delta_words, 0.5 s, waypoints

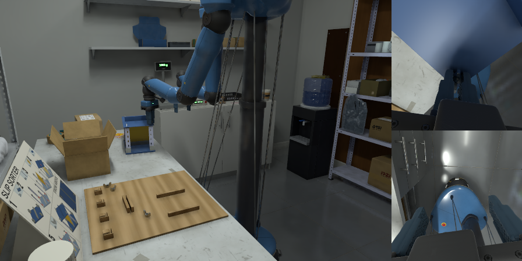R -90 385 1811, 0 100 0, 79 0 61, 94. L -258 390 1515, 0 100 0, 58 0 81, 13. Base. Camera 573, 0 28 96, 100 0 0

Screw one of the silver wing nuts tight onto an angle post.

R right 0 L left 3 down 3 near 1 cw 68 close 13 B500500500
